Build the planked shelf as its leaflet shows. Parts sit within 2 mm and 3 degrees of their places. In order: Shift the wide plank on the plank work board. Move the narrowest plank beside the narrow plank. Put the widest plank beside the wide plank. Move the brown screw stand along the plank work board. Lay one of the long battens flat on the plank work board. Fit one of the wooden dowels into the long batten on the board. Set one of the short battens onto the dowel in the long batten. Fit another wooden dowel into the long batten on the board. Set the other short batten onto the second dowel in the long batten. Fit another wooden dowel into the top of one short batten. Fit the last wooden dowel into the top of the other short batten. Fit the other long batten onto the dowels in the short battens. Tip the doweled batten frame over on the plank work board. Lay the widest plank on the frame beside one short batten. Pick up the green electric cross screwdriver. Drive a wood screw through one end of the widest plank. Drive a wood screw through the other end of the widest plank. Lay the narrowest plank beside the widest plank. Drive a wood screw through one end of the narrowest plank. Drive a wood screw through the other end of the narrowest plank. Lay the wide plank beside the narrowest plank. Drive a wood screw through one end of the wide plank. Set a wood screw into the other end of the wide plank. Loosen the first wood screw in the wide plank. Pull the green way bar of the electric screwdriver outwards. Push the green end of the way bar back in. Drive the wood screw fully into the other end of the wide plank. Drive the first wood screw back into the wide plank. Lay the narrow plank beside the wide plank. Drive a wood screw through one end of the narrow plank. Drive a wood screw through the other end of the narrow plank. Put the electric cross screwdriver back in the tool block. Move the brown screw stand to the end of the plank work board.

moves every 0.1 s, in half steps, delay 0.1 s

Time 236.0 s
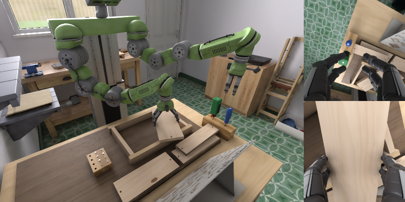C532 R522645435504600502598495519123t518430648i518569647m482569647r482430647e447610446 L606592432498600502446501416042t518529647i518471647m482471646r482528646e544550470

R532500604497452506500 L522462527498496497500
R525514580499456505500 L509480516
R516530553499464503500 L499490505499498498500
R507538524500478500500
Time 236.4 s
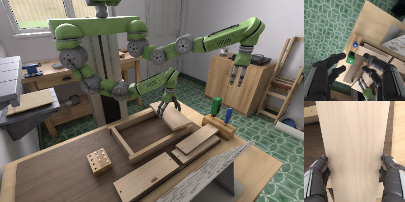C532 R528646455499600500587501549123t518430648i518569647m482569647r482430647e455607455 L612584437500600500449500414042t518529647i518471647m482471646r482528646e547544473

R499534507 L493498499
R496520500
hold
hold
